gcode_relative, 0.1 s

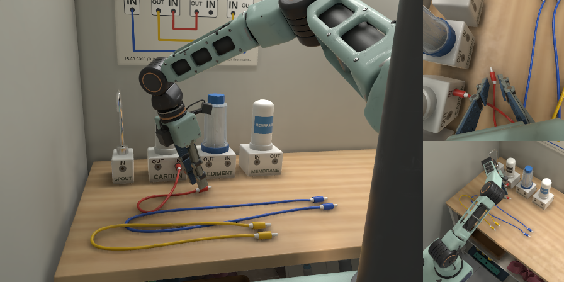R 634 134 42, 17 -33 -93, -90 -44 -1, 27. Camera -205 260 382, 94 -18 -27, -18 -98 2

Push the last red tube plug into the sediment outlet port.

G91 G1 X0.5 Y-1.4 Z-5.0
